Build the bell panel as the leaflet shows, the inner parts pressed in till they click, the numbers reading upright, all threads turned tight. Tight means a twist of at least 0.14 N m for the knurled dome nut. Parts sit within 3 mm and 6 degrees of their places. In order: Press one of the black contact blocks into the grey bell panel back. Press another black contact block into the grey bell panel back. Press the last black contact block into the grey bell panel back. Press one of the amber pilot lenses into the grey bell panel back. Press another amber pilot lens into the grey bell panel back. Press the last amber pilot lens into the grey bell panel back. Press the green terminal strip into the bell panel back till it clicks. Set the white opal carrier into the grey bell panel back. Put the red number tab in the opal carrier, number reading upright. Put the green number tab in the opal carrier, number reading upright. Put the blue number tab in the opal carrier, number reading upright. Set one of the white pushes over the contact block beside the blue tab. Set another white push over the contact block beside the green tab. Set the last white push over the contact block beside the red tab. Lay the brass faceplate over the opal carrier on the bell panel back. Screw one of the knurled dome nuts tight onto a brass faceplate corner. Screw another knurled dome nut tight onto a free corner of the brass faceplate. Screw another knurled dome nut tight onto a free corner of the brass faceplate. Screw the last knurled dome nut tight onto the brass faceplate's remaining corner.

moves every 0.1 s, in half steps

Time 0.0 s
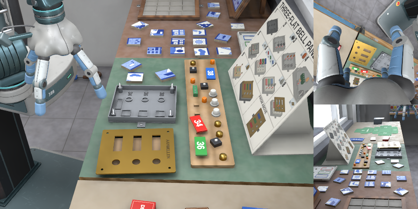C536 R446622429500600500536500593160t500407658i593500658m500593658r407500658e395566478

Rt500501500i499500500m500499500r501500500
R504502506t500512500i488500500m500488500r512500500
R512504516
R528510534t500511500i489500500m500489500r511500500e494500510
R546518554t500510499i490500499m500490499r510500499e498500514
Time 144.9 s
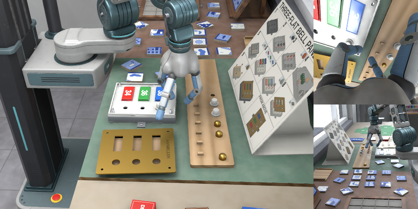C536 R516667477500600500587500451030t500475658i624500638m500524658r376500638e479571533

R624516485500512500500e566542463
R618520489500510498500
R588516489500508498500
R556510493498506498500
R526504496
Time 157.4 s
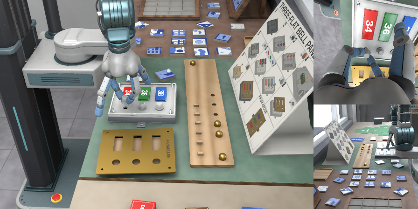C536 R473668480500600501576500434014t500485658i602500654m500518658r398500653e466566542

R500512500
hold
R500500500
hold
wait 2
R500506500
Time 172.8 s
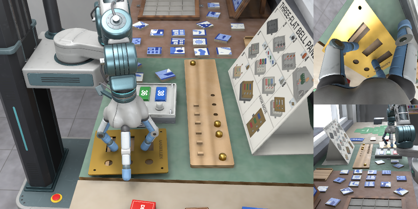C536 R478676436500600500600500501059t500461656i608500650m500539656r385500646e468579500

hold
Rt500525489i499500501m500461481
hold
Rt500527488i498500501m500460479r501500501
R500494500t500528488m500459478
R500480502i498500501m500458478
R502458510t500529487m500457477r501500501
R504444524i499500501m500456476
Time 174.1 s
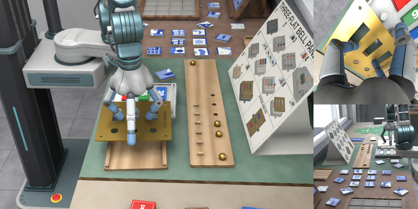C536 R482666459500600500600500498059t500462656i603500653m500539657r387500648e469571521

R517496606500504500500i499500501m500450470
R517494604502504500500t500534483m500449469r501500501
R517494602502504502500t500535482i498500501m500449467
R515496592
R511496576500502500500t500536481m500447465
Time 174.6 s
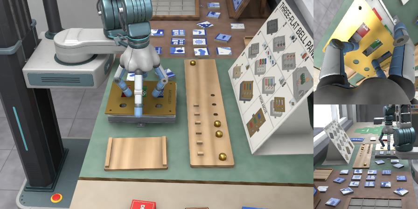C536 R486666485500600499600500495059t500462656i601500654m500539657r388500648e468566545

R508496552
R504498532502502500500t500537480i498500501m500446463r501500501
R502502514t500538480m500445462
R500504504
R500504500t500539479i498500501m500444460r501500501
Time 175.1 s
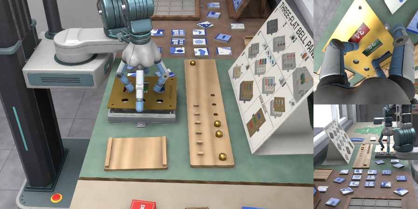C536 R486668492500600500600500493059t500462656i599500655m500539657r389500649e467566551

hold
hold
hold
R500496500
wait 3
R498496500498500500500
R498498500496500500500
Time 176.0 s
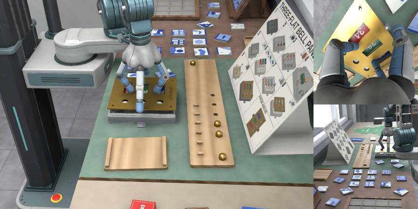C536 R486668491500600499600500493059t500462656i598500656m500539657r390500650e467566551

R498502500
R498504500
R500506500
R500506500
R500506502
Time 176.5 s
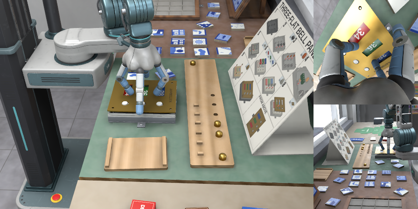C536 R486671491500600498600500493059t500462656i598500656m500539657r390500650e467566550

R500506500
R500508500
R500506500
R498502502
hold
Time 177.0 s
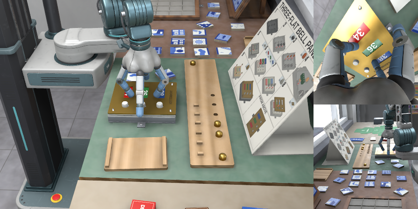C536 R486672491501600498600499493059t500462656i598500656m500539657r390500650e468566549

hold
R500496500500500500500
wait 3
R500500500t500539478i499500500
Rt500532484i504500498m500451470r498500498
Rt500513495i515500491m500475490r494500496
Rt500496501i520500488m500501500r488500490
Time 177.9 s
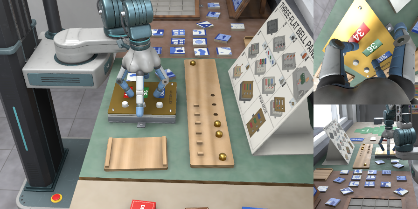C536 R486672491501600498600499493059t500462656i606500652m500539657r387500648e468566549

Rt500491502i519500487m500507501r489500491
Rt500490502i514500489m500509501r491500492
Rt500490502i509500492
Rt500497500m500504500
Rt500501500m500501500
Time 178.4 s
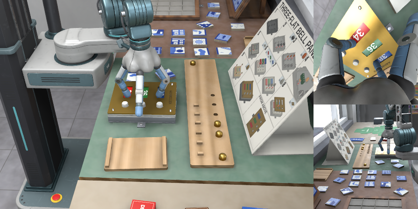C536 R486672492501600498600499493077t500452658i624500638m500547658r377500639e468566549

R500494500i501500499m500499500r499500499
R500488498500500502500
R510474486
R524462470502500500500
R532466460
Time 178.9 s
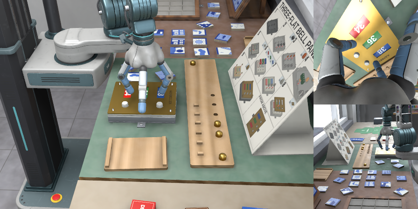C536 R489666487500600499600500493074t500453658i624500638m500546658r376500638e468566549

R532480460504500500500
R522492474502500500500
R508498488
hold
hold
hold
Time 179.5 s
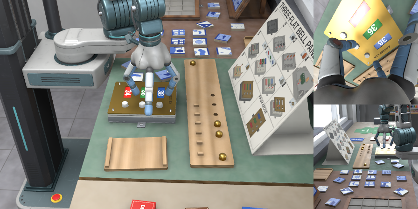C536 R493664483500600500600500493074t500453658i624500638m500546658r376500638e470567543

Rt500496501i497500502m500505501r503500502
Rt500482503i488500509m500519504r511500509
Rt500469502i478500515m500535502r522500515
Rt500461499i474500516m500541499r526500516
Rt500470497i479500512m500532497r522500512
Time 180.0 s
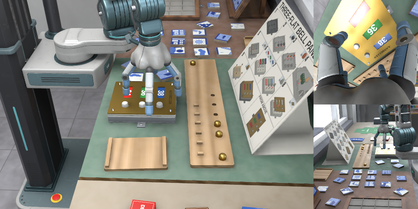C536 R493664483500600500600500493145t500418660i602500653m500582660r398500653e470567543

hold
Rm500507498
Rr502500501
Rt500502500i495500501m500497500r504500501
R508500492500496500500t500511499i487500500m500488499r512500500
R518500478500492500500t500511500m500489500r512500500
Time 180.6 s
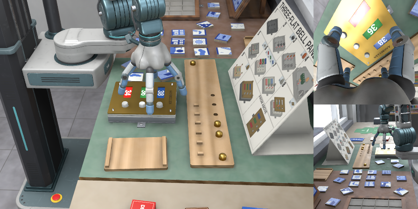C536 R494664482500600500600500494160t500411658i590500658m500590658r410500658e470567542

R536504456500482500500t500511499i489500499m500490499r511500499
R553508434500474500500t500511500i489500500m500489500r510500500
R567510417500466500500t500511500i488500500m500489500r511500500
R577510405500460500500t500512500i487500500m500489500r512500500
R583512401500458498500t500512500i488500500m500489500r511500500
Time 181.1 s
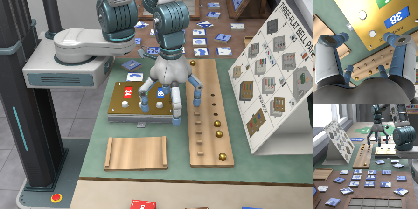C536 R509666464499600500598501520124t500429658i571500657m500573658r428500658e479573523

R583516399498458498500t500512500i488500500m500489500r511500500
R583516399498460498500t500512500i488500500m500489500r511500500
R583514399498460498500t500512500i488500500m500489500r511500500
R577512405498462498500t500512500i488500500m500489500r512500500
R569508415498464498500t500512500i488500500m500488500r512500500
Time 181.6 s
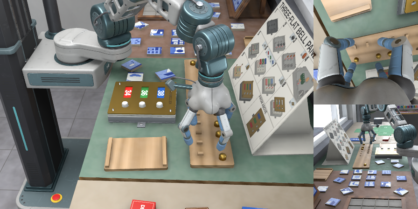C536 R531670438499600500584501555090t500448658i554500658m500557658r443500658e491591496

R551504438498474498500t500512500i488500500m500488500r512500500
R532502460500484498500t500512500i488500500m500488500r512500500
R516500480500492498500t500512500i488500500m500487500r513500500
Rt500512500i488500500m500487500r513500500
R500500498498500498500t500513500i488500500m500487500r513500500
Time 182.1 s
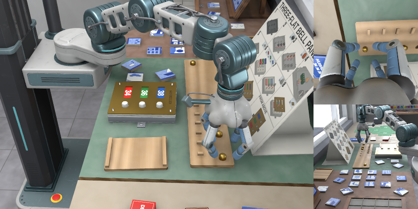C536 R539670429499600501575500566054t500466658i537500658m500539658r461500658e495603485

Rt500512500i488500500m500487500r513500500
Rt500506500i488500500m500487500r513500500
Rt500504500i495500500m500494500r506500500
Ri495500500m500494500r506500500
R500500500t500506498i493500497m500493497r507500497
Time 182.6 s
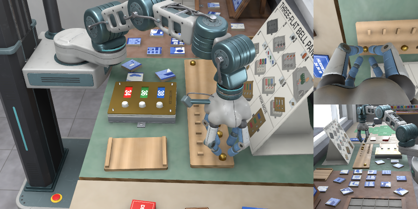C536 R539670429500600500575500566029t500478658i524500658m500525658r476500658e495603486

Rt500501500i498500500m500497500r502500500
R500508500t500499500m500499500
R500518500
R500524498
R500526498
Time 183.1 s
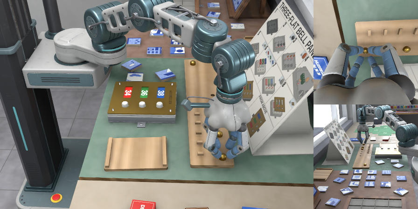C536 R539674428500600500575500566025t500478658i522500658m500522658r478500658e495603485

R500522500
R500516500
R496508496
R490504492500498500500
R478500484
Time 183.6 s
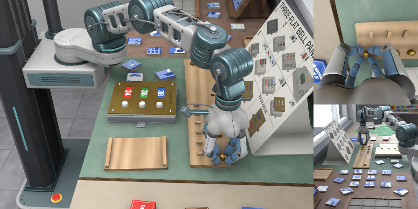C536 R538677427500600500575500566025t500478658i522500658m500522658r478500658e495604485

R464500476500498500500
R446500478500498500500
R432500491500498500500
R434500503500498500500e472462520
R444500505500496500500
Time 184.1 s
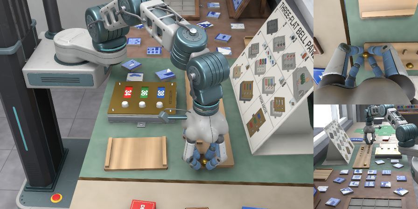C536 R524677424501600500574500568025t500478658i522500658m500522658r478500658e488598485

R460500504
R474500500
R492500500502500500500
R506500500504500496500
R508502498506500494500
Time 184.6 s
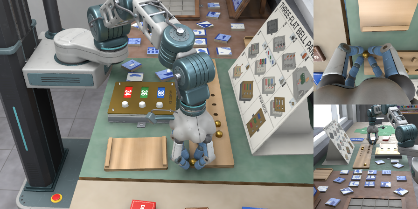C536 R519677424502600501572498569025t500478658i522500658m500522658r478500658e485595485

R502502498508500492500
R498504498508500492500
R498502500504500494500
R498502500502500496500
hold
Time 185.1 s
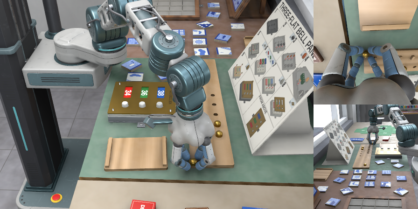C536 R519678424507600506572491569025t500478658i522500658m500522658r478500658e481597481

hold
hold
Rt500505500i495500500m500495500r506500500
hold
Rt500505500i495500500m500494500r506500500
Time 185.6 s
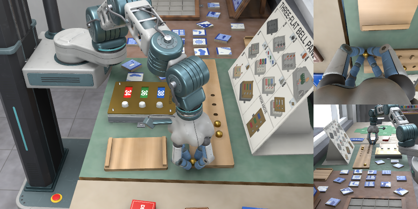C536 R519678424507600506572490569019t500482658i518500658m500519658r482500658e481597481

Rt500505500i495500500m500494500r506500500
Rt500505500i499500500m500494500r501500500
Rt500502499i496500498m500495498r505500498
Rt500504497i491500495m500491495r510500495
Rt500507495i486500493m500486492r514500492
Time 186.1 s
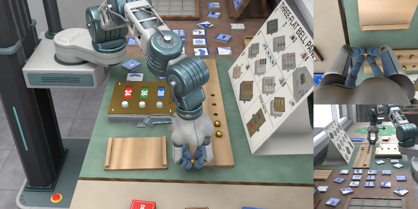C536 R519678424508600506572490569015t500484657i517500658m500518658r483500658e481597481

R500502500r514500492
R500500500
R500492500
R500474502r513500494
R498458510500494500500
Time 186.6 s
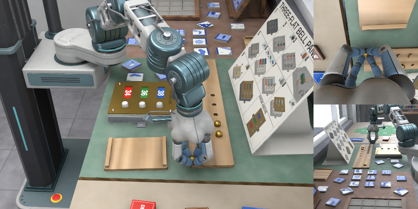C536 R519674424507600506572490569014t500484657i517500658m500517658r484500658e481596482

R494452526500486500500
R490458544500478502500
R485476568500466502500
R479492588500456500500
R473498606500448500500
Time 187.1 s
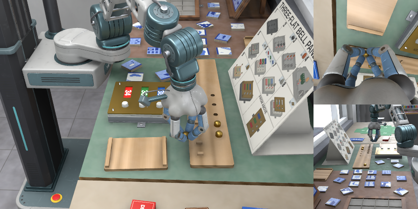C536 R514668441505600508549491587014t500484657i517500658m500517658r484500658e480584495

R471498614500442502500
R473500614500442502500
R475500604502448502500
R479498584502458502500
R485500562502468502500
